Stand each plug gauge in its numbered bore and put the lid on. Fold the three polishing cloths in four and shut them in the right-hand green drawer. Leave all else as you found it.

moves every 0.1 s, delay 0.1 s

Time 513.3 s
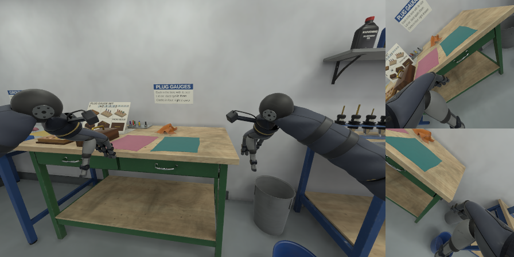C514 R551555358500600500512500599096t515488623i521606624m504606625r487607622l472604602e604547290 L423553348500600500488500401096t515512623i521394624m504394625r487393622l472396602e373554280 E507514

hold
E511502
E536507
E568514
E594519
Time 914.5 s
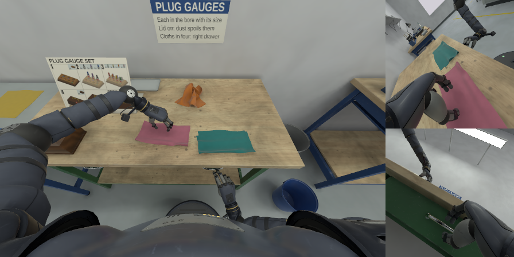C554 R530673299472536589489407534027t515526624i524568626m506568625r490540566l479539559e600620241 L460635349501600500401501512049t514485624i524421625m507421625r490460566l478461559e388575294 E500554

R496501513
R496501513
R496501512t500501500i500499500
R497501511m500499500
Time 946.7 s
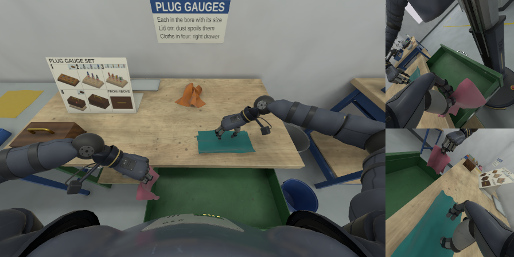C554 R542635336499600500400499496049t515515625i524579626m507579626r490540566l479539560e620567286 L450629283500600500403500523000t517458623i523443625m508445624r490457556l478458551e363560254 E500554

L475505498500496502500
L480510498500495504500
L484514498500494507500
L487516498501494508500
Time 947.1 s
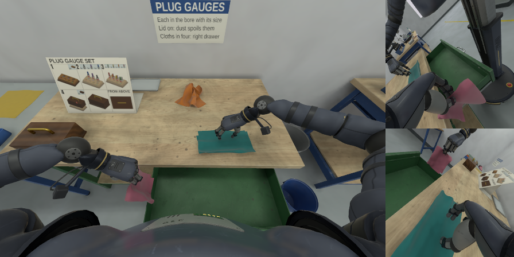C554 R542635336499600500400499496049t515515625i524579626m507579626r490540566l479539560e620567286 L440632283496600500401496516000t517458623i523443625m508445624r490457556l478458551e361554245 E500554

L488517498501494508500
L489516497501494508500
L490515497501495507500
L492510499501497505500
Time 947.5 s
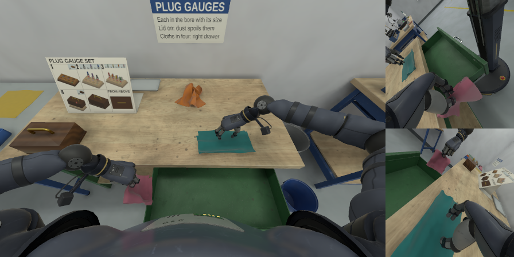C554 R542635336499600500400499496049t515515625i524579626m507579626r490540566l479539560e620567286 L435639281484599500402484507000t517458623i523443625m508445624r490457556l478458551e361554243 E500554

L495507500501498503500
hold
hold
hold
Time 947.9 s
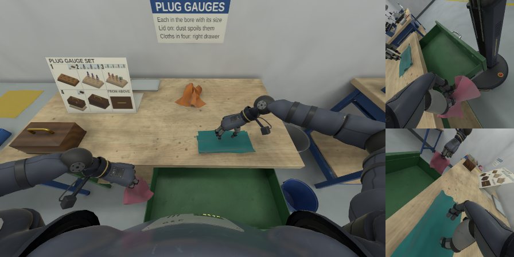C554 R542635336499600500400499496049t515515625i524579626m507579626r490540566l479539560e620567286 L433641281480598501402480505000t517458623i523443625m508445624r490457556l478458551e361555243 E500554

hold
hold
hold
hold
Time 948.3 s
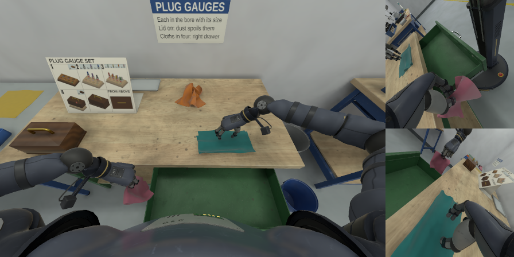C554 R542635336499600500400499496049t515515625i524579626m507579626r490540566l479539560e620567286 L433641281480598501402480505000t517458623i523443625m508445624r490457556l478458551e361555243 E500554

hold
hold
hold
hold
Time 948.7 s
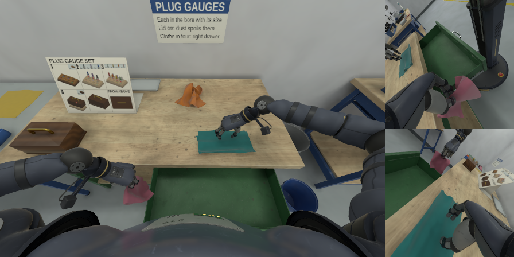C554 R542635336499600500400499496049t515515625i524579626m507579626r490540566l479539560e620567286 L433641281480598501402480505000t517458623i523443625m508445624r490457556l478458551e361555243 E500554

hold
hold
L497500499500499501500
L493500499
L488500500500499501500
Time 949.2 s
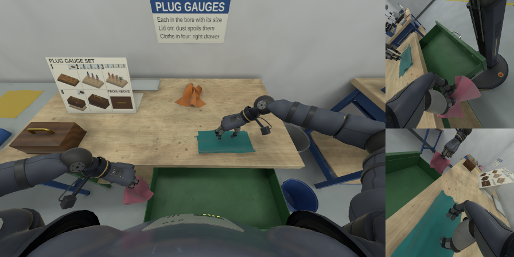C554 R542635336499600500400499496049t515515625i524579626m507579626r490540566l479539560e620567286 L432641281480598501402480504000t517458623i523443625m508445624r490457556l478458551e361554243 E500554

L484500500500499502500
L482500500500499503500
L483500500
L487500500500500502500
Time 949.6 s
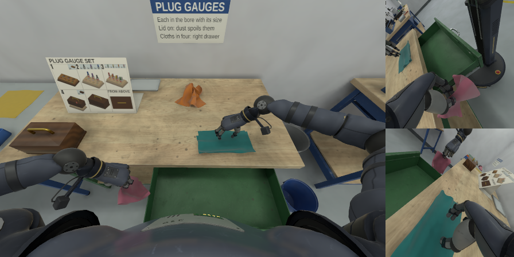C554 R542635336499600500400499496049t515515625i524579626m507579626r490540566l479539560e620567286 L426641281477597501403477503000t517458623i523443625m508445624r490457556l478458551e361552239 E500554

L491500500
L495500500
hold
hold
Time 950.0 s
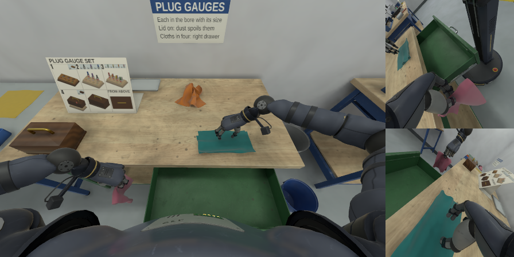C554 R542635336499600500400499496049t515515625i524579626m507579626r490540566l479539560e620567286 L422641281476597501403476503000t517458623i523443625m508445624r490457556l478458551e361550237 E500554

hold
hold
hold
hold
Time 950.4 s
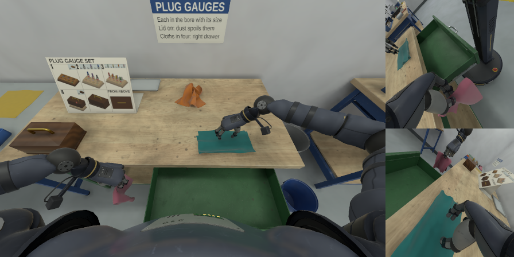C554 R542635336499600500400499496049t515515625i524579626m507579626r490540566l479539560e620567286 L421641281476597501403476503000t517458623i523443625m508445624r490457556l478458551e361550237 E500554

hold
hold
hold
hold
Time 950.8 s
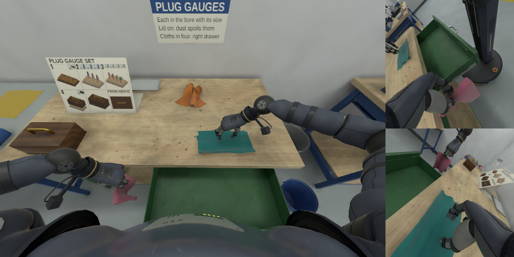C554 R542635336499600500400499496049t515515625i524579626m507579626r490540566l479539560e620567286 L422641281476597501403476503000t517458623i523443625m508445624r490457556l478458551e361550237 E500554

hold
hold
hold
hold
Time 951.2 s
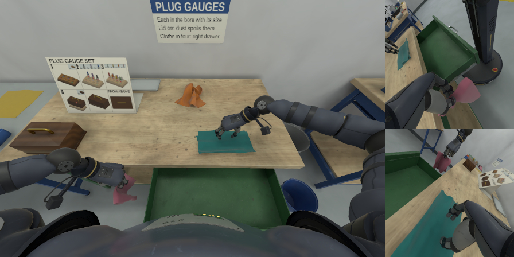C554 R542635336499600500400499496049t515515625i524579626m507579626r490540566l479539560e620567286 L422641281476597501403476503000t517458623i523443625m508445624r490457556l478458551e361550237 E500554

hold
hold
hold
hold
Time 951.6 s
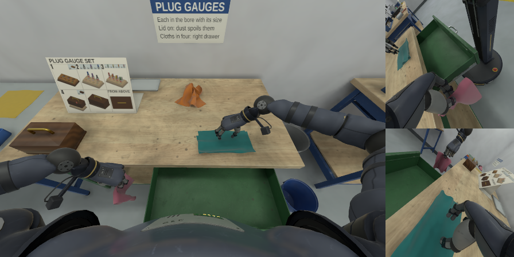C554 R542635336499600500400499496049t515515625i524579626m507579626r490540566l479539560e620567286 L422641281476597501403476503000t517458623i523443625m508445624r490457556l478458551e361550237 E500554

hold
hold
hold
hold
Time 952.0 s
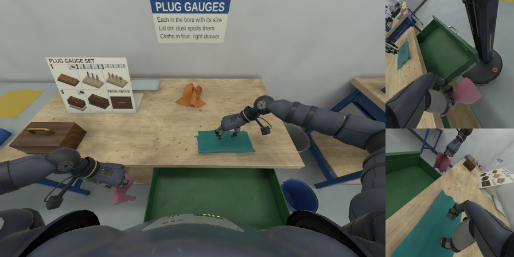C554 R542635336499600500400499496049t515515625i524579626m507579626r490540566l479539560e620567286 L422641281476597501403476503000t517458623i523443625m508445624r490457556l478458551e361550237 E500554

hold
hold
hold
L504500500500499501500
